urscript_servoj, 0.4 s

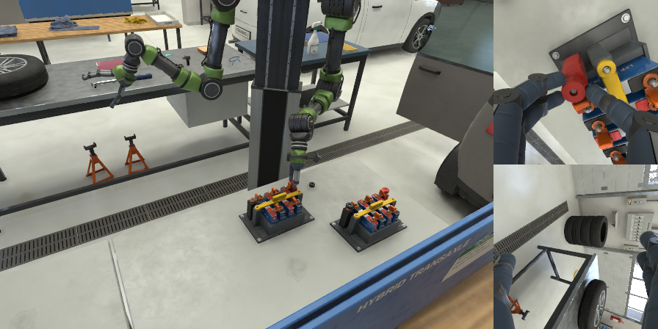R joints 61 5 126 0 -109 -1, 337 -673 388, 44 -76 -47, 24 -41 88, 126, tips 0 -75 146, 12 74 147, -12 74 147. L joints -18 -17 111 -18 -58 -150, 410 143 128, 0 0 -100, 99 12 0, 21, tips 0 19 145, 12 -19 147, -12 -18 147. Torso joints 841. Base. Camera 1379 119 911, -79 -14 -60, -19 98 3
servoj([1.0565, 0.0839, 2.1959, 0.0003, -1.8976, -0.0109]) # right
rq_move(0) # right
set_thumb([0.000, -0.075, 0.146]) # right
set_index([0.012, 0.074, 0.147]) # right
set_middle([-0.012, 0.074, 0.147]) # right
servoj([-0.3125, -0.2958, 1.9400, -0.3203, -1.0134, -2.6236]) # left
rq_move(213) # left
set_thumb([0.000, 0.019, 0.145]) # left
set_index([0.012, -0.019, 0.147]) # left
set_middle([-0.012, -0.018, 0.147]) # left
set_torso([0.841])
set_base([0.000, 0.000, 0.0000])

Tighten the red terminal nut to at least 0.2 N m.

servoj([1.0574, 0.0850, 2.1934, 0.0008, -1.8963, -0.0114]) # right
servoj([-0.3364, -0.3487, 2.0490, -0.4532, -1.1586, -2.3934]) # left
rq_move(182) # left
set_thumb([0.000, 0.026, 0.145]) # left
set_index([0.012, -0.026, 0.146]) # left
set_middle([-0.012, -0.027, 0.146]) # left
set_base([0.000, 0.000, -0.0003])
